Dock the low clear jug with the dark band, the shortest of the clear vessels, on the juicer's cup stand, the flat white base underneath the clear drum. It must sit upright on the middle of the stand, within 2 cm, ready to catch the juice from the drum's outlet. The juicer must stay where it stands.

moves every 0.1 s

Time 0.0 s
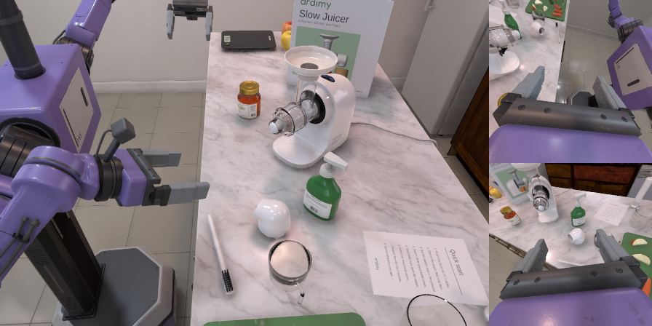C543 R478612362577542549556493418094e379647315 L463604489499552414400496499094e388593569

hold
R503503499500501500500
R508507498500503500500
R515515496501507500500
R522524495501512500500
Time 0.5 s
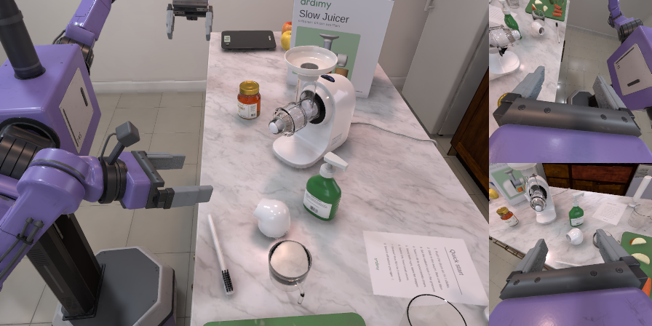C543 R480613361578542547554493416094e379647315 L463604489499552414400496499094e388593569

R525532494501517501500
R527536493502521501500
R525536493502522500500
R524535493502523500500
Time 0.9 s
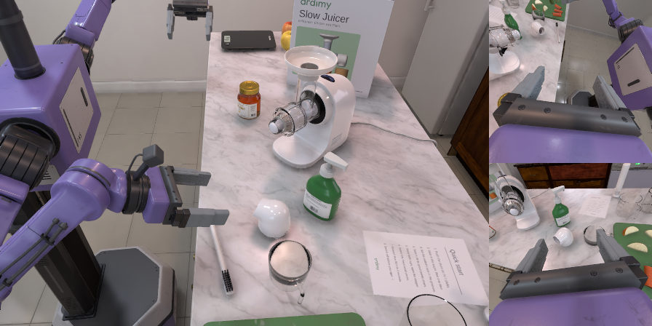C543 R489624359585542531536495407094e377648316 L463604489499552414400496499094e388593569

R523534493502523500500
R523534494502524500500
R523534493502524499500
R524535493502523499500
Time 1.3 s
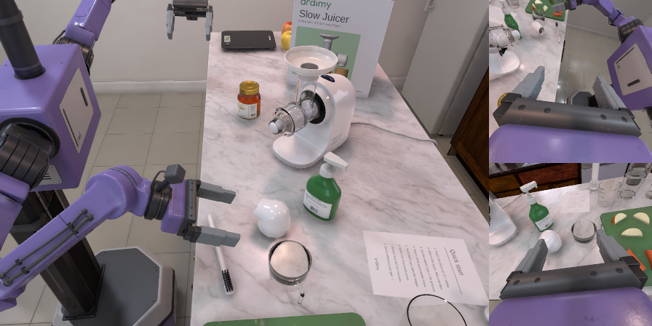C543 R498638356591541504506498400094e380644315 L463604489499552414400496499094e388593569

R525535492501522499500
R525535492501520499500
R522530494501516499500
R517523495501511500500
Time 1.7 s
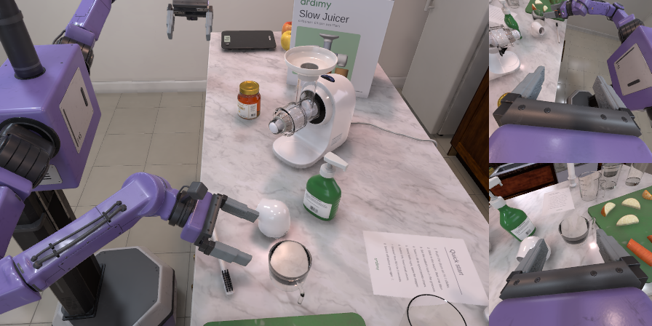C543 R507650354590540483482500402094e390636313 L463605489499552414400496499094e388593569

R510514497501506500500
R504507498500503500500
hold
hold
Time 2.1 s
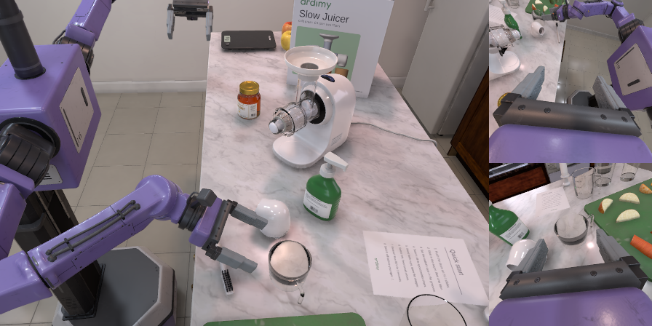C543 R509653353589540478476500403094e394633314 L463604489499552414400496499094e388593569

hold
R501500500
R504503499
R509507498
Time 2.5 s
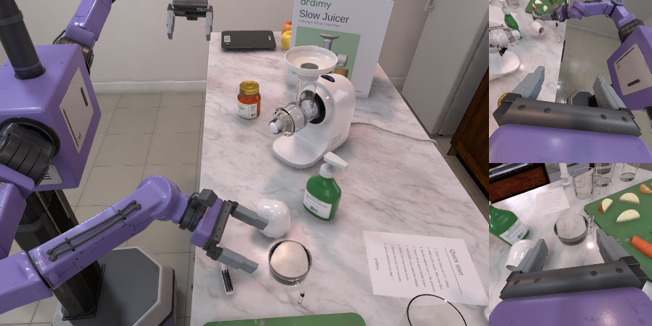C543 R510654353589540478476500403094e394633314 L463605489499552414400496499094e388593569

R516513496
R522518494
R527523493
R528524493
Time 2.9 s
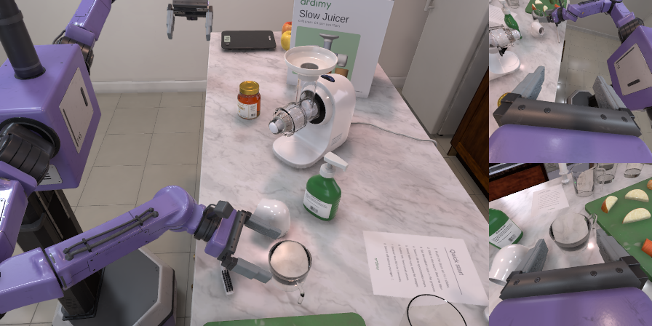C543 R518660351589540478476500403094e400628314 L463605489499552414400496499094e388593569

R525522494500499501500
R521518494
R516514496
R512510497
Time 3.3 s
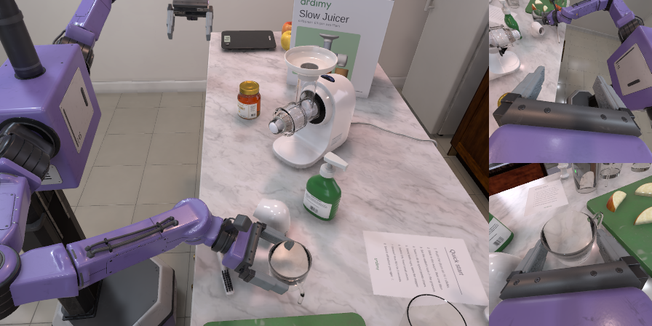C543 R525666349589541479477500403094e407624317 L464605489499552414400496499094e388593569

R507506499
hold
hold
hold
R500499500500500500483
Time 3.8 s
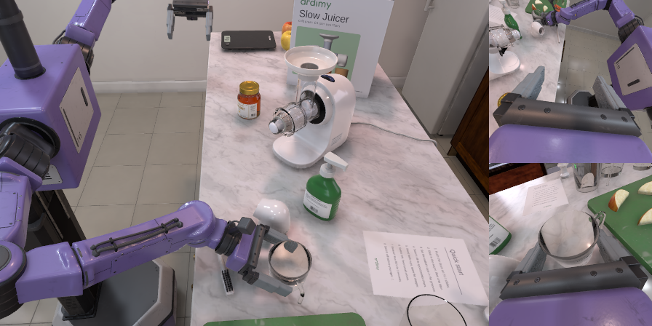C543 R526668349589541479477500403094e409623317 L463604489499552414400496499094e388593569

hold
hold
hold
R500499500
R498493499500500499494
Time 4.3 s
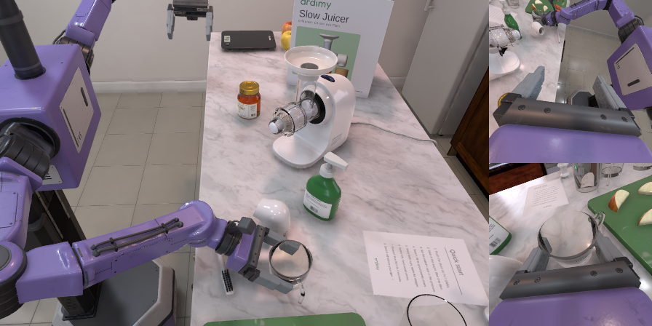C543 R527668349589541479477500403082e409623317 L464605489499552414400496499094e388593569

R497486497
R494474497
R490463498500500500500
R485453504
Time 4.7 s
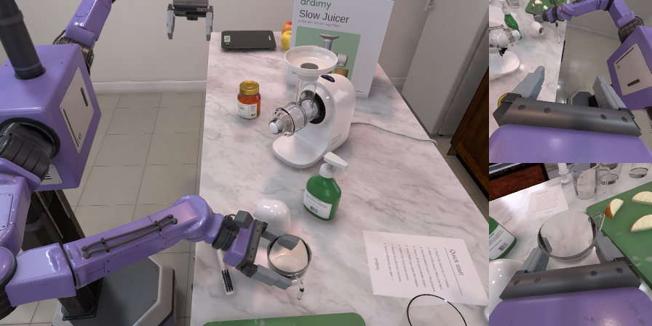C543 R525660348589541479477500403082e405624316 L464605489499552414400496499094e388593569

R480448512
R476451524500499500500
R473459535
R472472546
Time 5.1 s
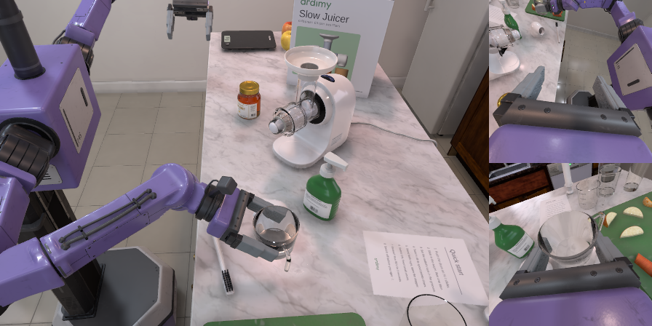C543 R518645353589541480478500403082e401625315 L463604489499552414400496499094e388593569

R474482554500499500500
R476493559500498500500
R479499561
R481506562500498500500
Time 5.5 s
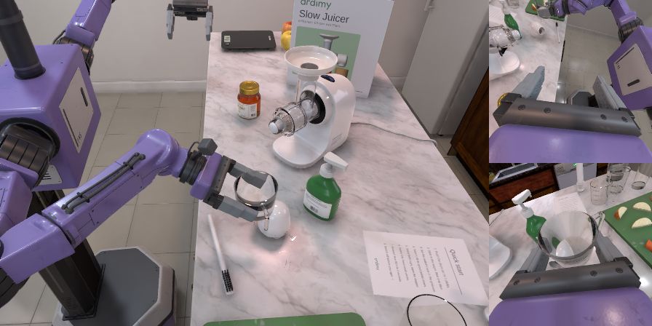C543 R508639374589541481479500402082e408617318 L463605489499552414400496499094e388593569

R484511562
R487515561500498500500e544467534
R490518561
R494520561500498501500
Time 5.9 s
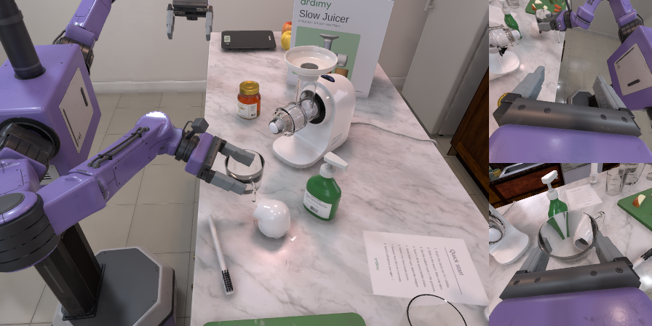C543 R503644395590540482481500402082e423605329 L463605489499552414400496499094e388593569

R498522561500498501500
R504524560
R509526558500498500500
R519526553
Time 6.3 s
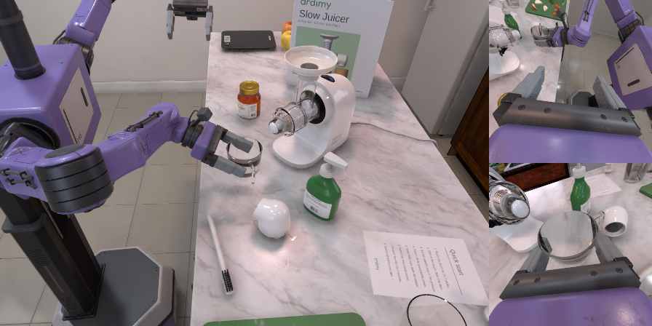C543 R504651413590541483482500402082e439599349 L463605489499552414400496499094e388593569

R527525547501498500500
R534520535
R536515524
R531508512
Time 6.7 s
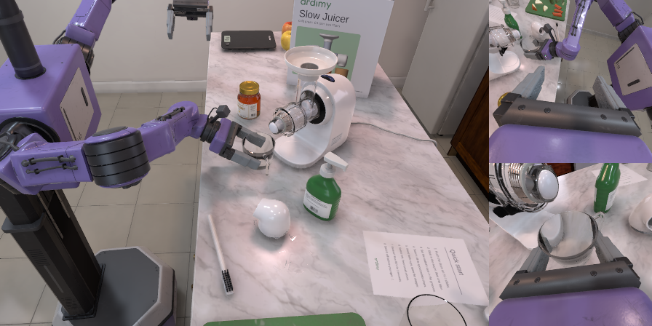C543 R515660430590541485483500401082e448603363 L464605490499552414400496499094e388593569

R523504504
R513501499
R506500498
hold
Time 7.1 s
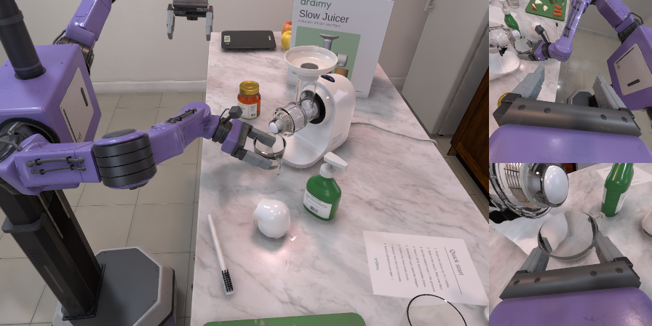C543 R520661431590541485484500401082e450606365 L463605489499552414400496499094e388593569

hold
hold
R505499503
R511499508499499500500
R519500514
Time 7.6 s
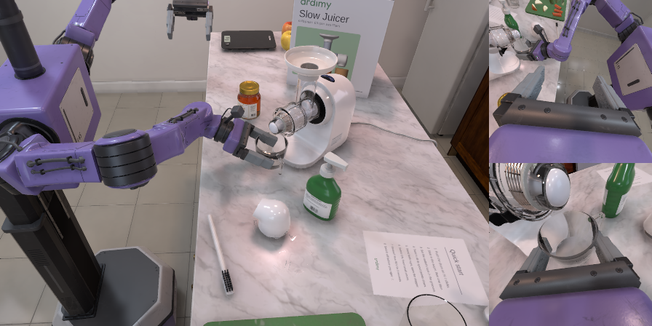C543 R522661432590541485484500401082e450606366 L463604489499552414400496499094e388593569

R525501519
R527501520
R525500519
R521500516
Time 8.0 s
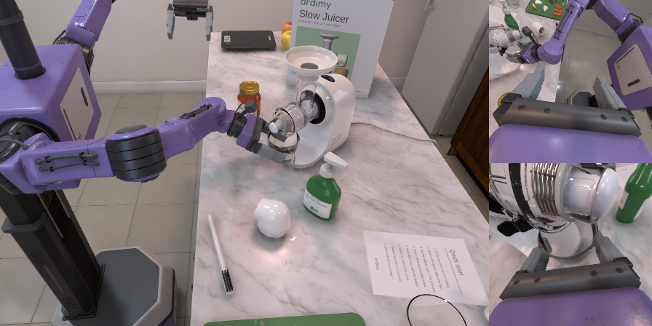C543 R530661438590541485484499401082e453609373 L464605489499552414400496499094e388593569

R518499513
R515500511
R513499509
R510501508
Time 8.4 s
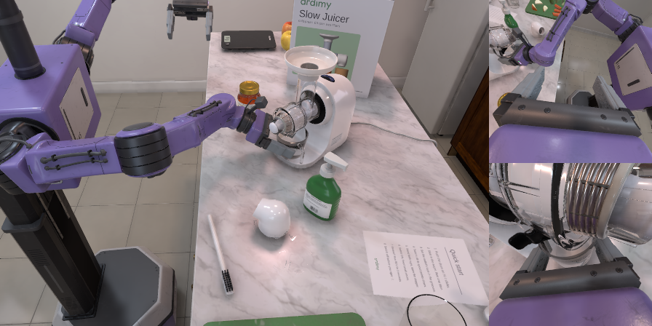C543 R537661443590541485484499401082e454612378 L463604489499552414400496499094e388593569

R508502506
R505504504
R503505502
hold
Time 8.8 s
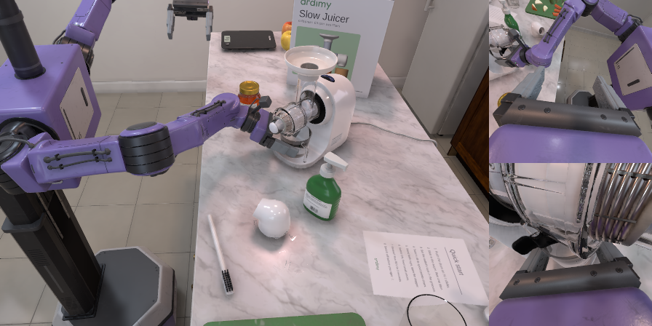C543 R539662445590541486484499401082e455613381 L463605489499552414400496499094e388593569

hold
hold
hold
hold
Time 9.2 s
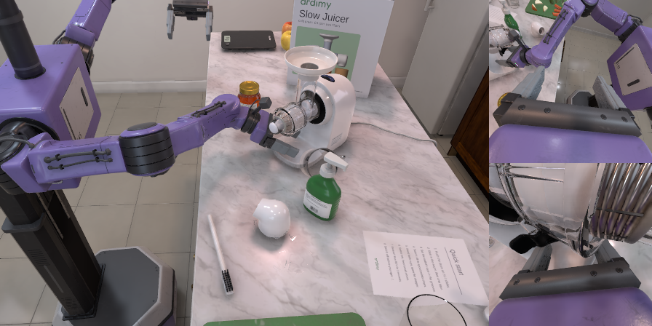C543 R539663445590541486485500401076e455614381 L463605489499552414400496499094e388593569

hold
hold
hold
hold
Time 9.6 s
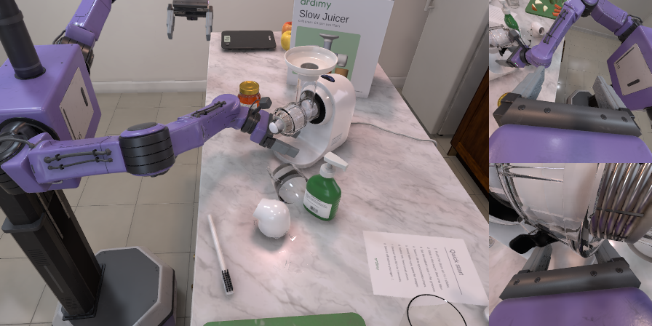C543 R539663445590541486485499401076e455614381 L463605489499552414400496499094e388593569

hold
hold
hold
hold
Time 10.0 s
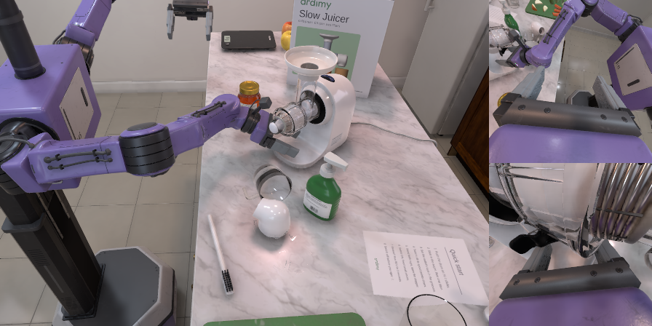C543 R539663445590541486484499401076e455614381 L463605489499552414400496499094e388593569

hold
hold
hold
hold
